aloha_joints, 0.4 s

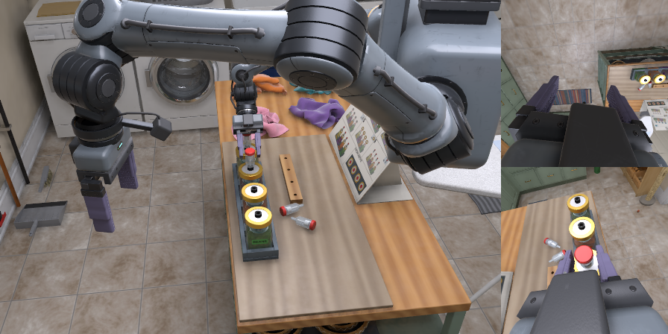R joints 62 52 -92 61 -66 50 -7, 448 -309 202, -18 78 -59, 97 23 1, 44. L joints -34 147 27 78 -79 48 114, 527 419 607, 0 0 -100, 0 -100 0, 94. Torso joints 713. Base. Camera 207 991 1121, 15 -79 -59, -99 -16 -3
[-0.590, 2.559, 0.479, 1.361, -1.374, 0.829, 1.985, 1.00, 1.084, 0.902, -1.610, 1.069, -1.146, 0.870, -0.126, 0.46, 0.713, 0.000, 0.000, 0.000]

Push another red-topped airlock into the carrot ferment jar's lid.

[-0.590, 2.559, 0.478, 1.360, -1.374, 0.829, 1.983, 1.00, 1.151, 1.024, -1.514, 1.266, -1.228, 0.819, -0.033, 0.46, 0.713, 0.000, 0.000, 0.000]
